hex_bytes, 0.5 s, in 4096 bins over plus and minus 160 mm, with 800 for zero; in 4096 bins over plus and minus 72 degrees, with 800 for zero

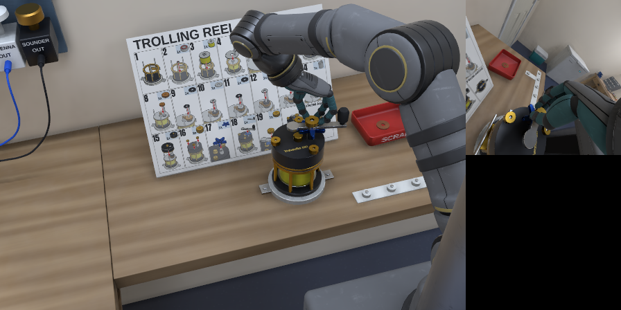R 114 665 764, 0 100 1, 99 0 -12, 11, tips 18 28 104, 20 48 105, 5 55 106. Base. Camera 1658, -4 70 71, 100 6 0

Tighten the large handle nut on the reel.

85281B7E67F781A808FFF7C880A7FD7F67F27F48068017F2800800800
